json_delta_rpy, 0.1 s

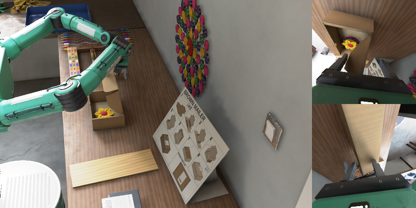R 636 17 1026, -17 40 -90, -98 -3 18, 50. L 651 63 962, 2 -64 -77, 100 2 1, 100. Base. Camera 478 -1476 1963, 20 77 -60, 97 -23 3

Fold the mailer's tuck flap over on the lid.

{"left": {"grip": 0.94}}
